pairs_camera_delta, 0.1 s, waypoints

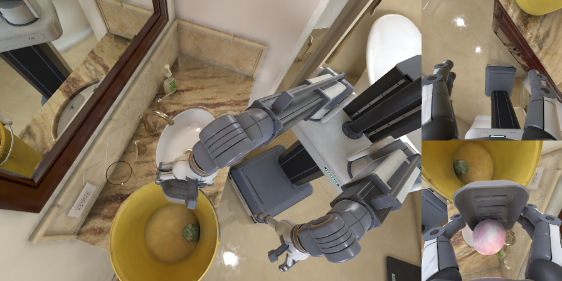R -77 105 499, -41 42 81, -91 -26 -33, 76, tips 0 -47 145, 12 44 146, -12 47 147. L 179 293 576, -20 46 86, -45 -83 33, 126, tips 0 75 145, 12 -74 147, -12 -74 147. Camera 1736, 9 -42 -90

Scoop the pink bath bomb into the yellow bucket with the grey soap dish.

R: position x=-17 y=+69 z=-14 rotation rx=-0.4 ry=-3.8 rz=+0.3 grip=-16 thumb thumb_x=+0 thumb_y=+26 thumb_z=-2 index index_x=+0 index_y=-24 index_z=-5 middle middle_x=+0 middle_y=-25 middle_z=-3 | L: position x=+0 y=+0 z=+0
